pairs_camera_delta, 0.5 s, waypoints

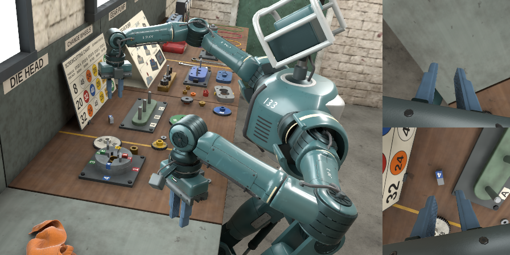R -279 -121 1552, -9 88 46, 89 -13 43, 28. L -26 195 933, -10 89 45, -62 -41 67, 25. Base. Camera 760, 9 -88 -47

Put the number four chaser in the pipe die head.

R: position x=-17 y=+47 z=+25 rotation rx=-0.3 ry=+2.5 rz=+1.2 | base forward=+0 left=+0 turn_left=+0.0
